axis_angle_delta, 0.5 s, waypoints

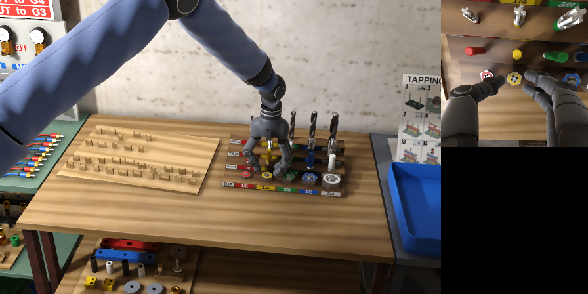R 92 -1113 63, 1 -2 -100, -76 -65 1, 37, tips 0 -30 176, 15 29 178, -15 29 178. Base. Camera -827 -118 967, 64 -56 -53, -66 -76 1

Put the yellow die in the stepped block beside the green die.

position: 0.0 0.0 1.4; rotation: 1.00 -0.03 0.03 0.1; gripper: 3.6; thumb: 0.0 0.0 0.0; index: 0.0 0.0 0.0; middle: 0.0 -0.1 0.0
base: 0.0 0.0 0.0
